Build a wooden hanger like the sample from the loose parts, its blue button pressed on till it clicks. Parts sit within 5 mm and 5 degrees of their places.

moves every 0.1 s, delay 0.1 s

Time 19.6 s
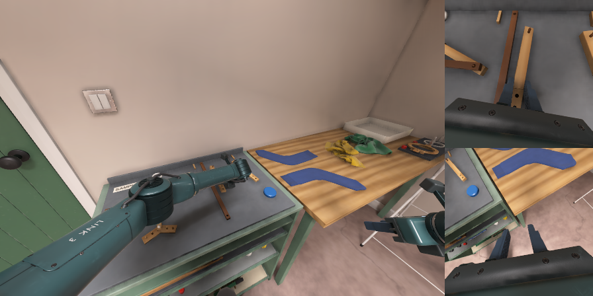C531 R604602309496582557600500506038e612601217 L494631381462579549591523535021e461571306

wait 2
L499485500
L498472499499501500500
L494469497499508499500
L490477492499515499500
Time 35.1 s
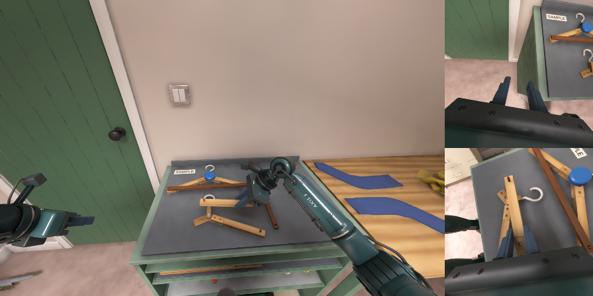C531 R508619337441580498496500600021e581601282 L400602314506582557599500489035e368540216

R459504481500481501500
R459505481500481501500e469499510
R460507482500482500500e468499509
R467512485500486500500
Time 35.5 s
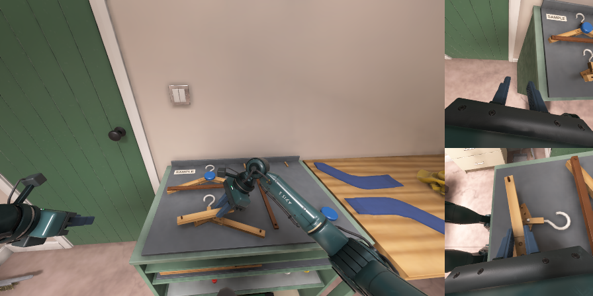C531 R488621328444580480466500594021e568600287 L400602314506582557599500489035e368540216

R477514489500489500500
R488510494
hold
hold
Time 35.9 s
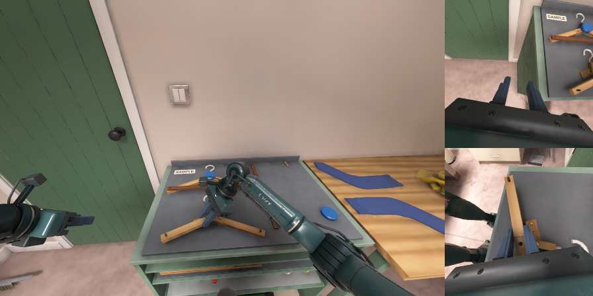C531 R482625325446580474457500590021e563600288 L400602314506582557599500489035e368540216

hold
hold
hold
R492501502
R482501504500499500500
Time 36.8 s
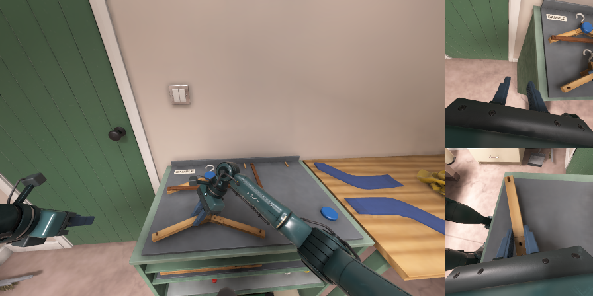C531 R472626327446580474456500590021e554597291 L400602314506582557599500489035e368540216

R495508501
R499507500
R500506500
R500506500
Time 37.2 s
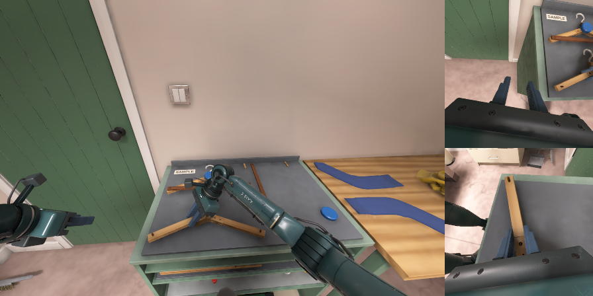C531 R470629328446580474456499590021e553598290 L400602314506582557599500489035e368540216

R500506500
R500506500
R500505500
R500504500
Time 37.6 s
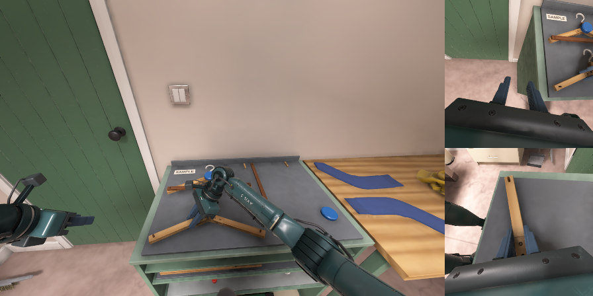C531 R470632328446580474456500590021e553598290 L400602314506582557599500489035e368540216

R500503500
hold
hold
R500500500500500500514
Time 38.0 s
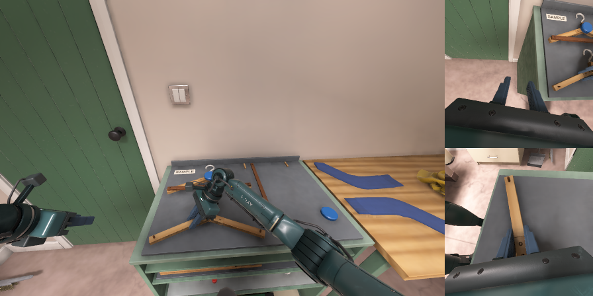C531 R470633328446580474456499590021e553598290 L400602314506582557599500489035e368540216

hold
hold
hold
hold
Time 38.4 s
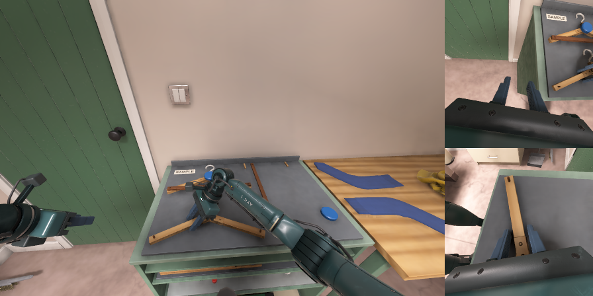C531 R470633328446580474456499590035e553598290 L400602314506582557599500489035e368540216

hold
R500487500
R501474499500501500500e502497503
R509467493500506500500e512503498
R518469486500511500500
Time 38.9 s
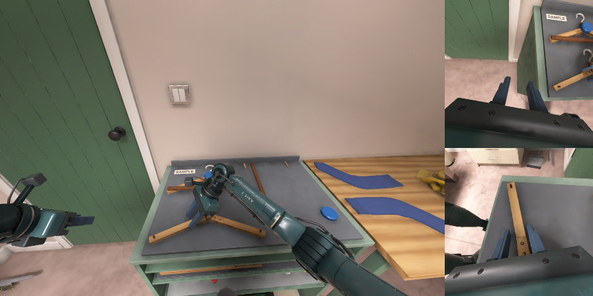C531 R471624327445580476459499591035e555598290 L400602314506582557599500489035e368540216

R526476481500515500500 L500500500
R529484479500517500500
R530490478500517500500
R530492478500517500500e530516474
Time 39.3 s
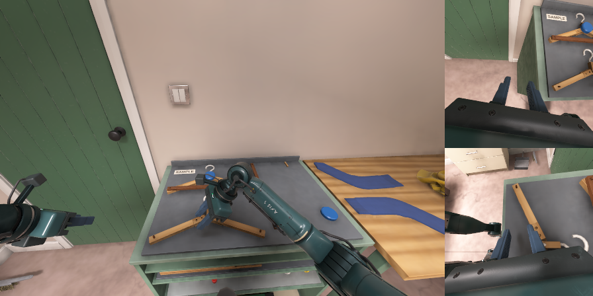C531 R485616317440580492485499599035e569605283 L400602314506582557599500489035e368540216

R530494478499518500500
R529495478499517500500
R526496481500515500500
R521498485500512500500
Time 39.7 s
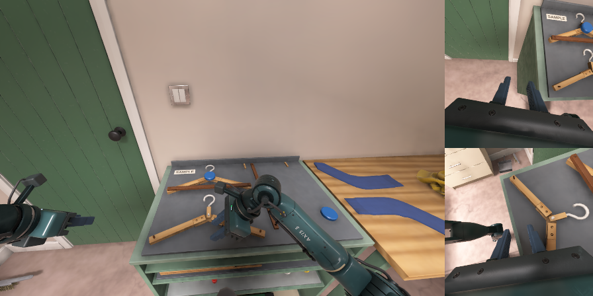C531 R495614310440580505507499600035e581610271 L400603314506582557599500489035e368540216

R512499491499507500500
R504500497
R500500500500500500500
hold
R501500503500501500497
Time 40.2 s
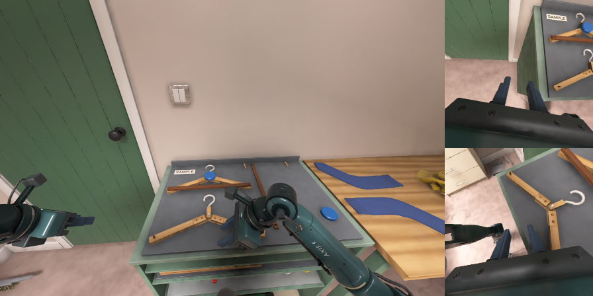C531 R499614307440580508513499599035e584611268 L400603314506582557599500489035e368540216

R507499516500506500500
R513497532500512500500e500498505
R518497543500517500500e499497507
R520497548500519500500e498495509
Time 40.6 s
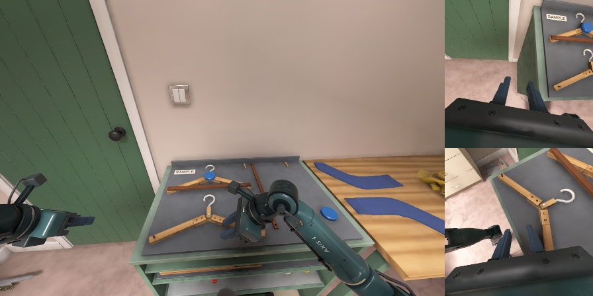C531 R502613316441580515525500597032e584610270 L400602314506582557599500489035e368540216

R521497550500520500500e498494510
R521497550500520500500e496493512
R521499550500520500500e495493512
R522499550500520500500e494493513
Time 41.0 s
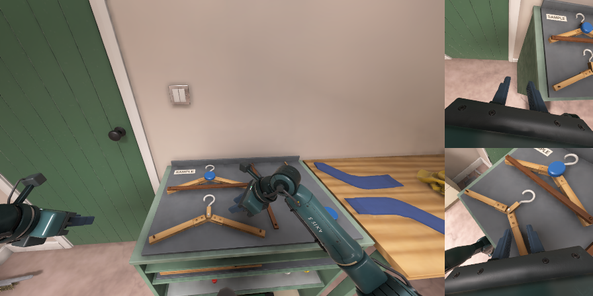C531 R511612337448580531551500586032e583607275 L400602314506582557599500489035e368540216

R522500549500520500500
R522501549501520500500
R522502549501520499500
R522502549500520499500
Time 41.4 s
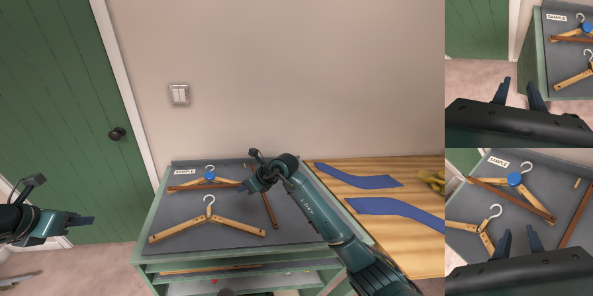C531 R521612361461580545576500565032e580603281 L400602314506582557599500489035e368540216

R522503549500520500500
R523504549500520500500
R522505548500520500500e492480520
R522505548501520500500e498472523
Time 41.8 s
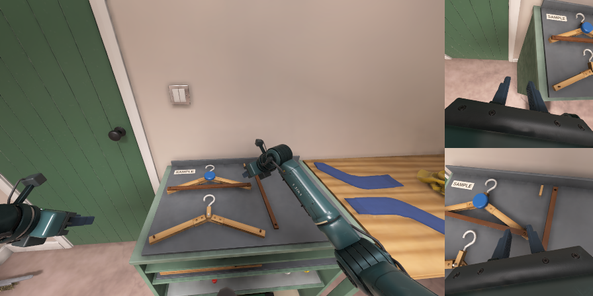C531 R530614382475581554591501540032e575596289 L400602314506582557599500489035e368540216

R523506548501520499500e498467524
R524506546500520499500e491465525
R519506540500517500500e486467521
R515504532501513500500e486470518
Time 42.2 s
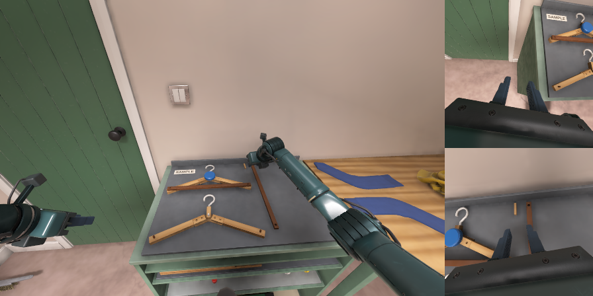C531 R539617401491581558599500514032e572582299 L400602314506582557599500489035e368540216

R509502518501508500500e491481510
hold
hold
hold
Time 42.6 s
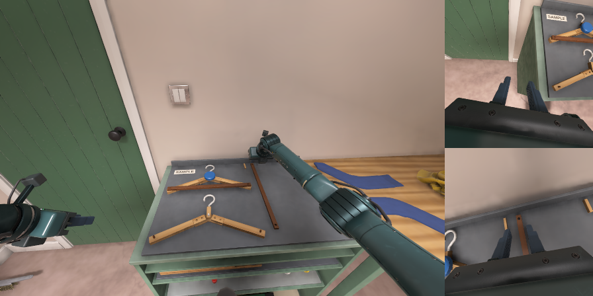C531 R542617405495580559600500507032e570577302 L400603314506582557599500489035e368540216

R501512494
R501523487500500499500
R502530483499499499500
R502528483
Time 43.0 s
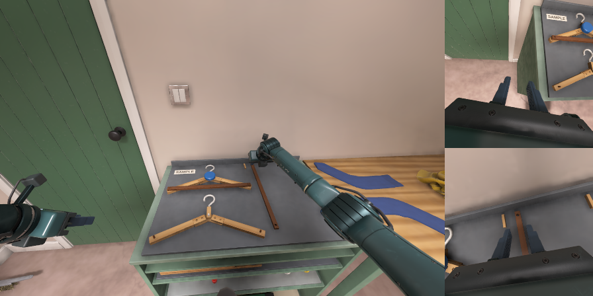C531 R542623402496580559600500507032e573583299 L400603314506582557599500489035e368540216

R501525486500500499500
R501520490
R500511495
hold
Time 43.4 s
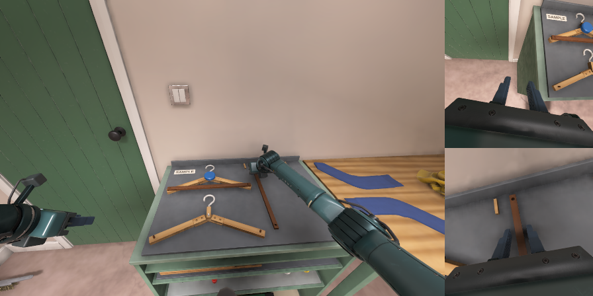C531 R542633396497581559600499507032e575588295 L400603314506582557599500489035e368540216

hold
R500500500500500500468
hold
hold
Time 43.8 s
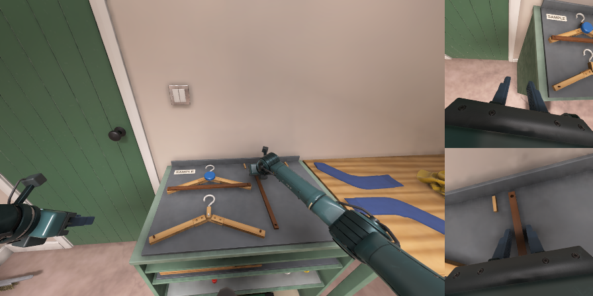C531 R542633396497580559600499508017e575588295 L400603314506582557599500489035e368540216

hold
hold
hold
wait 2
R500486500
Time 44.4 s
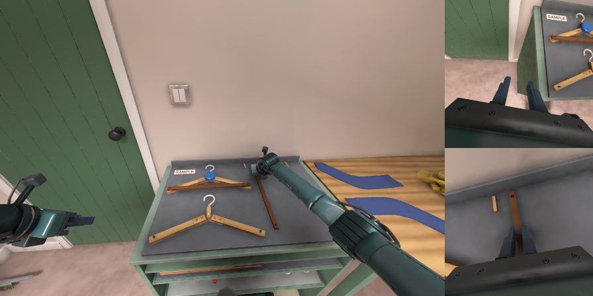C531 R542633396497580559600499508014e575588295 L400603314506582557599500489035e368540216

R498472498500499500500
R489468488500493500500
R478474477499487500500
R471483470499484500500
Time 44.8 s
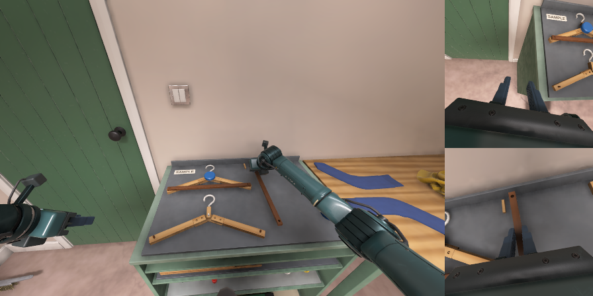C531 R538622391491581559599499517014e580587294 L400603314506582557599500489035e368540216

R468490466499482500500
R467494464500481500500
R467493464500481501500
R467494464499480501500
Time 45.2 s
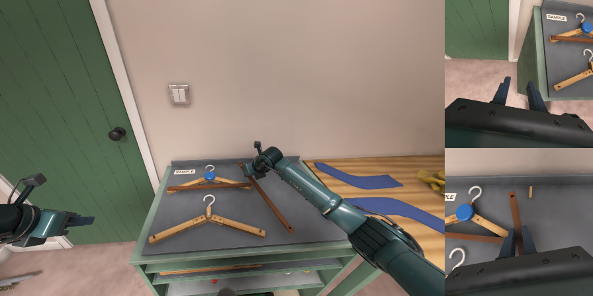C531 R525618377476580554591499542014e585589290 L400603314506582557599500489035e368540216

R467495465499481500500
R467496464499481500500
R467496464500481500500
R468497464500481500500
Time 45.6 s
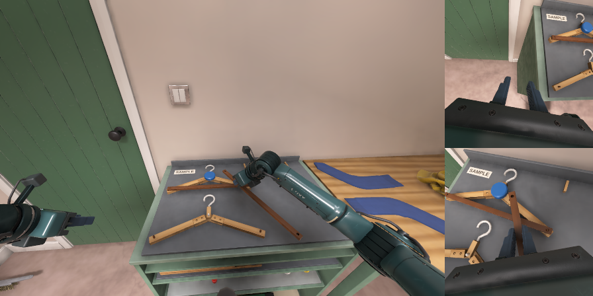C531 R509616360460581544573499568014e587591289 L400603314506582557599500489035e368540216

R468498463499481500500e496506498
R468499463499481500500
R468499463499481500500
R468500463500481500500
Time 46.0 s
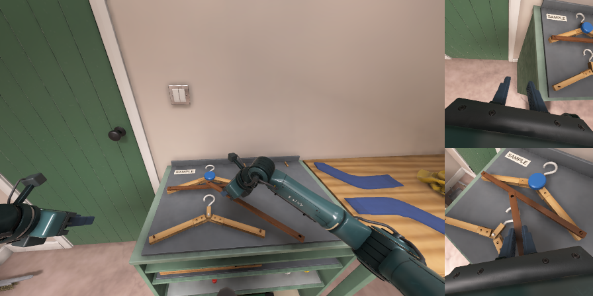C531 R498615346451581533555499584014e585593288 L400602314506582557599500489035e368540216

R469501463500481500500
R469502463499481500500
R469503463499481500500
R470503463500481500500
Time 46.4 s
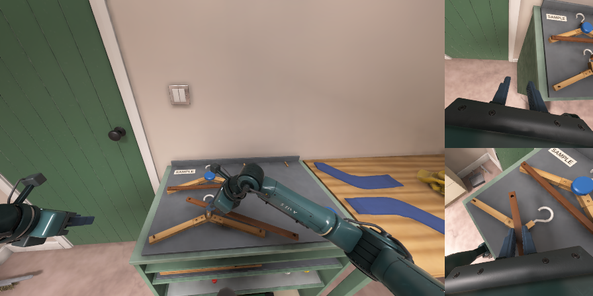C531 R485616330444581518530500595014e580594289 L400602314506582557599500489035e368540216

R470504463500481500500
R470505463499482500500
R471506464499482500500
R477510471500485500500
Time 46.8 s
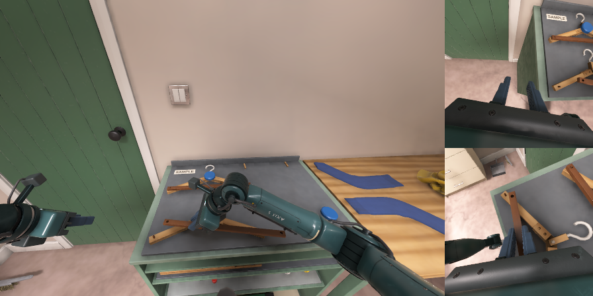C531 R471618313441581500500500600014e573595290 L400602314506582557599500489035e368540216

R483513479500489501500
R491510489
hold
hold
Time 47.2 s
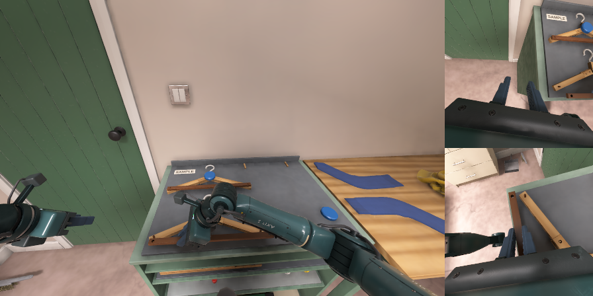C531 R468621309441580496493500600014e570597290 L400602314506582557599500489035e368540216

hold
R501500500500500499500
R499500502
R494501510
R489502518
R489505518500500501500
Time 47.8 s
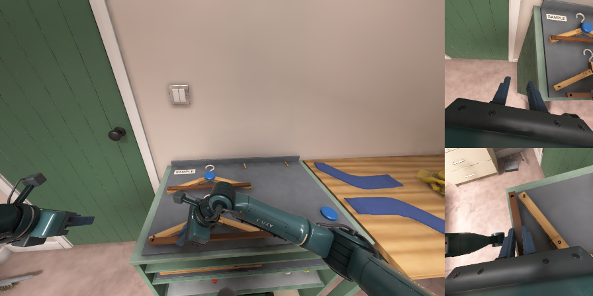C531 R466622311441581496493500600014e567596291 L400602314506582557599500489035e368540216

R492507513501500501500
R497508507
R499507503
R500506500
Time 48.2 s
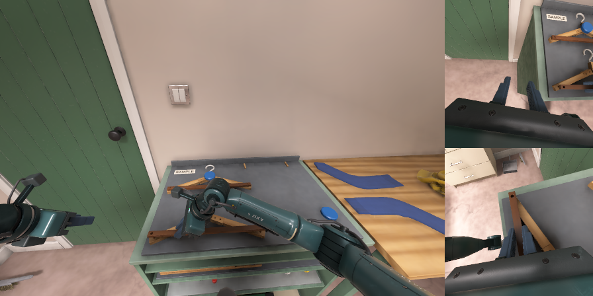C531 R463625316441580496493499600014e565596291 L400602314506582557599500489035e368540216

R500506500
R501506500
R501506500
R500506500
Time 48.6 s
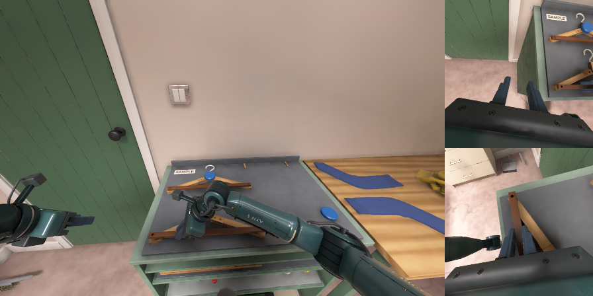C531 R463627316441580496493499600014e565597291 L400602314506582557599500489035e368540216

R500505500
hold
hold
hold
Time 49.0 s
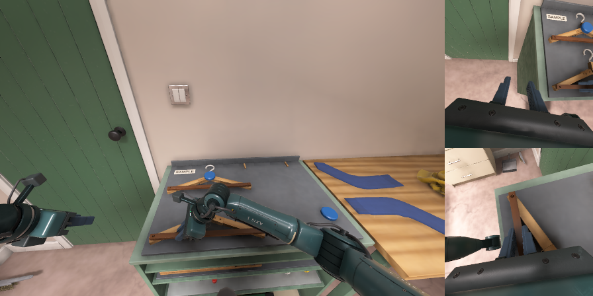C531 R463629316441580496493499600014e565597290 L400602314506582557599500489035e368540216

R500500500500500500511
hold
hold
hold
hold
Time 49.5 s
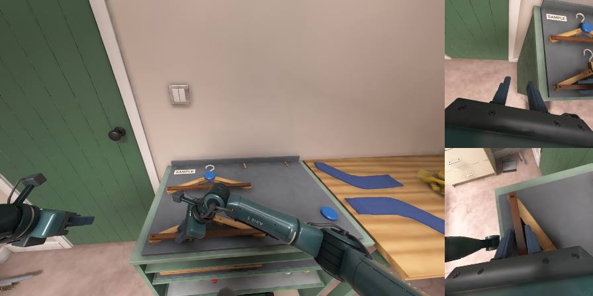C531 R463629316441580496493499600025e565597290 L400602314506582557599500489035e368540216

hold
R500485500
R502471500e500492506
R516467502500503500500e511492504
R532473505499506500540
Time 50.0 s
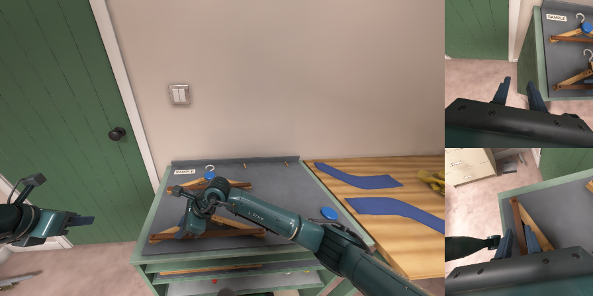C531 R466620316441580497495499600025e567595292 L400603314506582557599500489035e368540216

R546482508499509499540
R552491508500510499540
R554495507500510499537
R554496507499510500500
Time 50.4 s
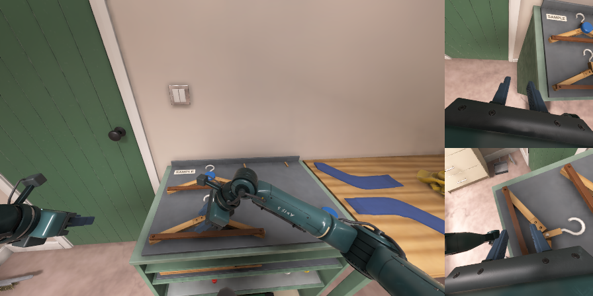C531 R489614320442581506510500599060e584593288 L400603314506582557599500489035e368540216

R554496508499510500500
R555497508500510499500
R555497508500510499500
R555498508499510499500
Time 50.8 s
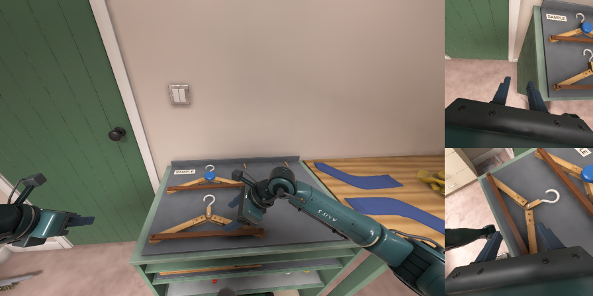C531 R513613323444581514525500597074e602590278 L400603314506582557599500489035e368540216

R555499508499510499500
R555500508500510499500
R555500508500510499500
R555501507500510499500
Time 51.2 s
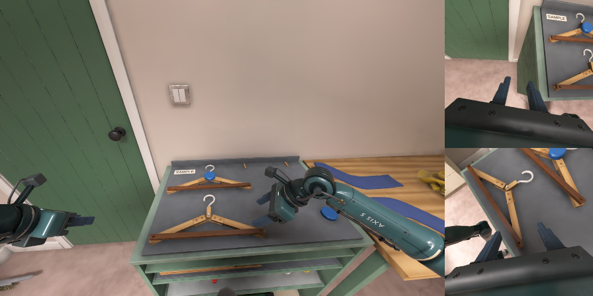C531 R536613327447582522539500592074e617584266 L400603314506582557599500489035e368540216

R555502508500510499500
R556502508500510499500
R556502508499510500500
R555503507499510500500
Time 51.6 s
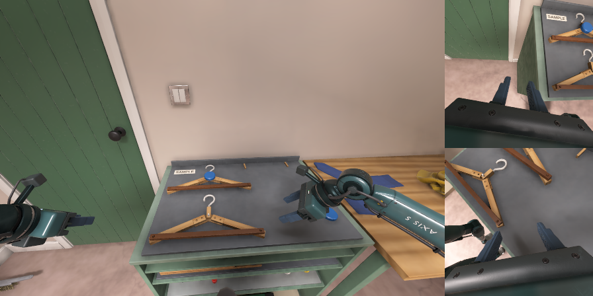C531 R556614329451583528551501586074e627575253 L400603314506582557599500489035e368540216

R555503508500510499500
R556504508500510499500
R556504507500510499500
R556504507500510499500
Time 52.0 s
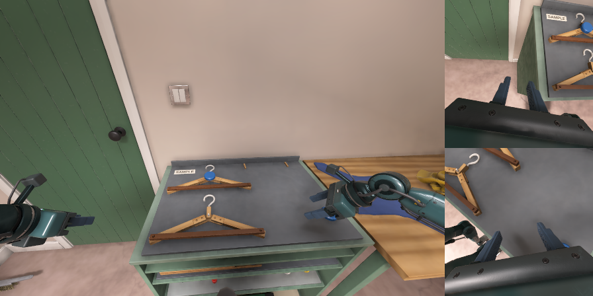C531 R580615333456583534563501578074e632566244 L400603314506582557599500489035e368540216

R555504507500510499500
R554505507500510499500
R547504506500509499500
R536503505500507499500
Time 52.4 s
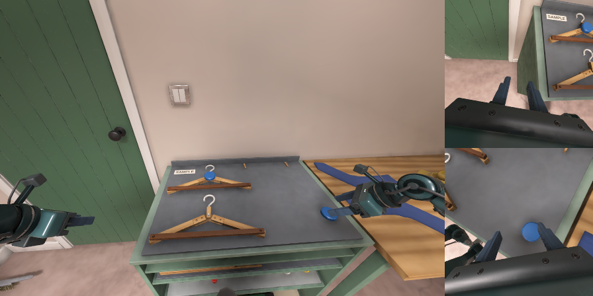C531 R602617336462583540573500568074e633560240 L400603314506582557599500489035e368540216

R520502503
R507501501
hold
hold
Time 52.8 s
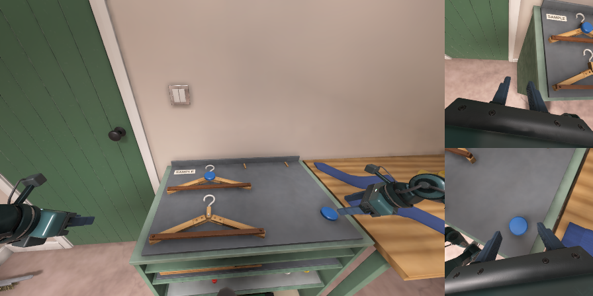C531 R607618336464584541575500566074e633560240 L400603314506582557599500489035e368540216

R494511503499501500500
R490522507
R488529509
R489529509
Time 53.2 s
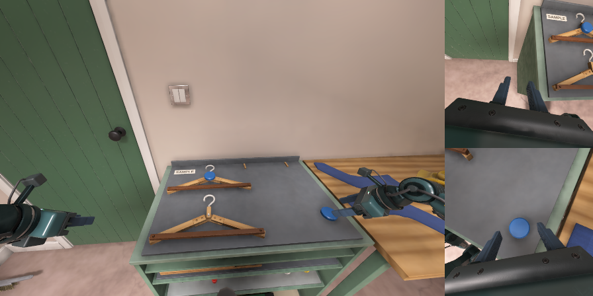C531 R603626339464584541575500566074e632566243 L400603314506582557599500489035e368540216

R492526506
R495520504
R498511502
hold
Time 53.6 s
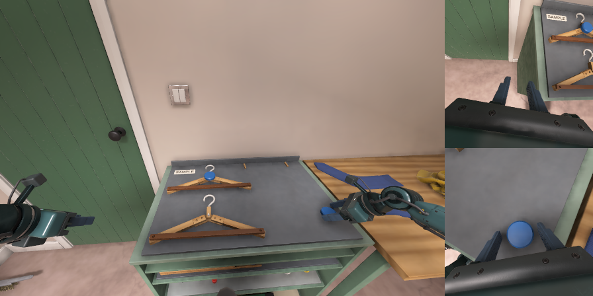C531 R601633341464584541575500566074e630572245 L400603314506582557599500489035e368540216

R501500500
hold
R500500500500500500460
R500500500500500500460
R500500500500500500460
R500500500500500500460
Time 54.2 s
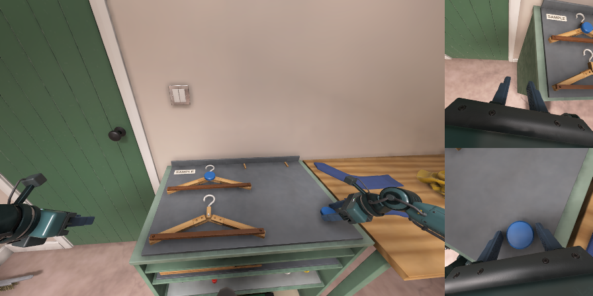C531 R601634341464584541576500566060e630572245 L400603314506582557599500489035e368540216

R500500500500500500460
R500500500500500500490
R500500500500500500490
R500500500500500500490
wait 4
R500485500
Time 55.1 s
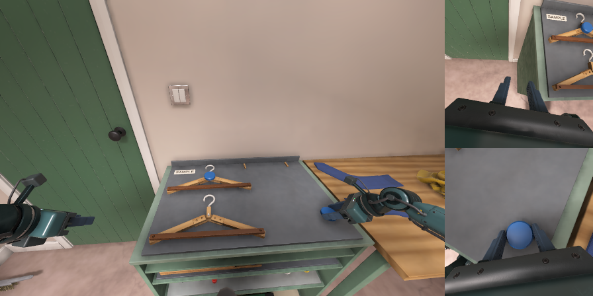C531 R601634341464584541576500566054e630572245 L400603314506582557599500489035e368540216

R496471500
R481467498
R464474496500499500500
R452482495500498500500
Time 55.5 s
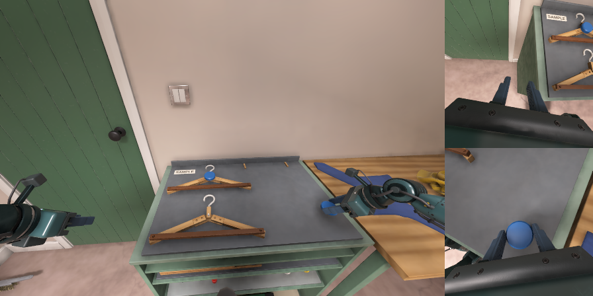C531 R594622340465584541575500566054e631568245 L400603314506582557599500489035e368540216

R446489494
R444492494500498501500
R445493494500497501500
R445494494
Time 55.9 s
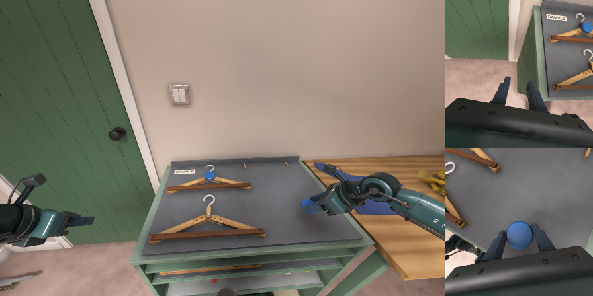C531 R568617337463584540573500568054e628573250 L400603314506582557599500489035e368540216

R445495493500498500500
R445496494500498500500
R445497494500498500500
R444498494500498500500
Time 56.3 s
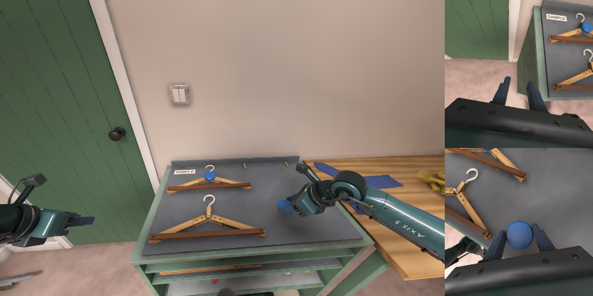C531 R545616334462584539571499570054e621582260 L400603314506582557599500489035e368540216

R444500493500497500500
R444502493
R445503493500498500500
R445503494500498500500
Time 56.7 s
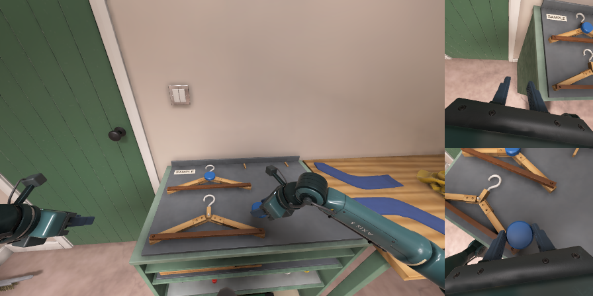C531 R522616331461584538569499572054e607591272 L400603314506582557599500489035e368540216

R445505494500498500500
R445506494500498500500
R448507493500498500500
R458511494500498501500
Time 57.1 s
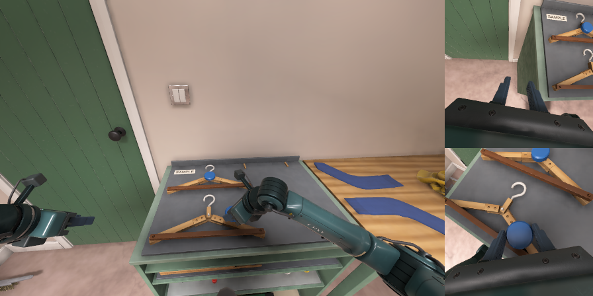C531 R502618329460584537567499574054e589597282 L400603314506582557599500489035e368540216

R470514496
R485510498
R495504499
hold
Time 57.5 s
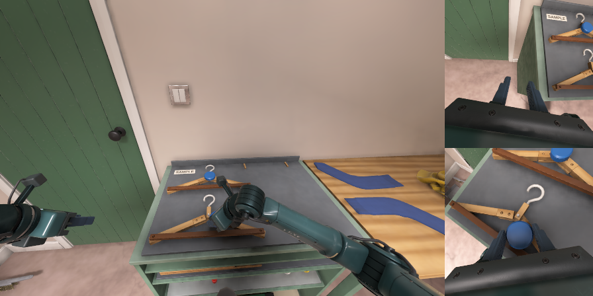C531 R493622328459584537567500575054e583599283 L400603314506582557599500489035e368540216

hold
R494500507
R487500514
R483500519500500499500
